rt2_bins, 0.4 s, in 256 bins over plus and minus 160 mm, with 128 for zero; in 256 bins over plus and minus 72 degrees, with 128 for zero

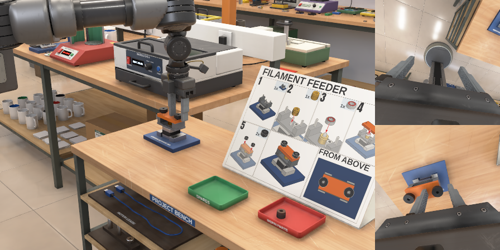R 565 -303 100, 0 0 -100, -16 -99 0, 50. L 373 104 333, 0 0 -100, 0 -100 0, 110. Base. Camera -421 -1260 596, 68 64 -36, 68 -73 -1

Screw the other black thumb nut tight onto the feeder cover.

0 127 128 156 128 128 143 140 128 128 128 128 128 128 0 128 128 128
